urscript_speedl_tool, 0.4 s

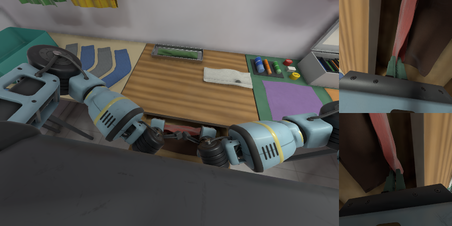R 150 510 178, 13 81 57, 16 -59 79, 5. L -40 502 208, 10 82 57, -16 58 -80, 3. Base. Head 10 60. Camera 1239, 0 87 50, 100 0 0

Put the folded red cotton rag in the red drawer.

speedl(in_tool([-0.001, -0.060, 0.004, 0.42, -0.02, 0.01]), a=5) # right
rq_move(239) # right
speedl(in_tool([-0.001, 0.066, -0.002, -0.39, 0.00, 0.00]), a=5) # left
rq_move(255) # left
set_base([0.000, 0.000, 0.000])
set_head([0.00, 0.00])
